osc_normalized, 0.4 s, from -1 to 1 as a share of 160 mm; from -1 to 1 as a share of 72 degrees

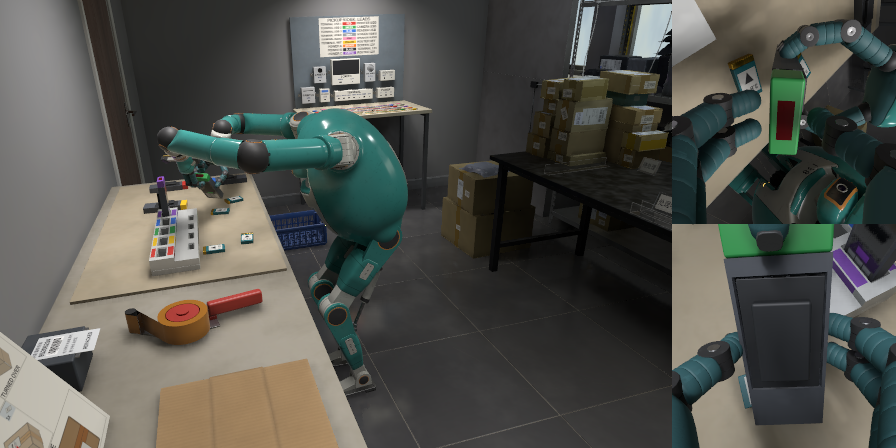R 490 -15 126, 34 64 -69, 90 -45 2, 51, tips 0 -35 145, 12 34 147, -12 34 146. L 513 40 173, -30 -64 -71, -33 -63 71, 32, tips 0 25 145, 12 -24 147, -12 -24 146. Base. Camera 489 1697 637, -24 -89 -38, -96 28 -3

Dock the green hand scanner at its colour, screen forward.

[0.000, 0.000, 0.000, 0.000, 0.000, 0.000, 0.42, 0.000, 0.000, 0.000, 0.000, 0.000, 0.000, 0.000, 0.000, 0.000, -0.014, -0.026, -0.032, 0.000, 0.000, 0.000, 0.71, 0.000, -0.035, 0.000, 0.000, 0.037, 0.000, 0.000, 0.036, 0.000, 0.000, 0.000, 0.000]
